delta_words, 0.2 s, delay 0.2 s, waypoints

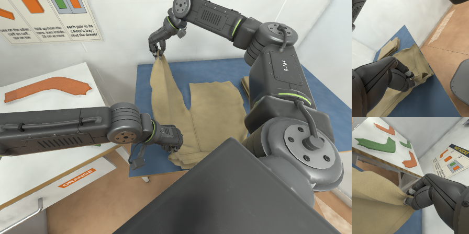R -81 325 551, -9 100 1, -100 -9 2, 0, tips 13 30 104, 18 41 105, 3 40 107, -11 39 102, -24 40 91. L -11 419 169, 0 100 0, -96 0 -26, 0, tips 12 -31 105, 18 -44 106, 2 -44 106, -11 -38 102, -23 -40 92. Base. Head -37 54. Camera 531, 0 81 58, 100 0 0

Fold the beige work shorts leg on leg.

R right 5 up 4 away 1 tipaway 0 open 1t507543471i496475485m503486491r500500500l500500500 L right 3 up 2 tipaway 0t508458470i497526485m502514491r500499500l500500500 B500500501 E500500
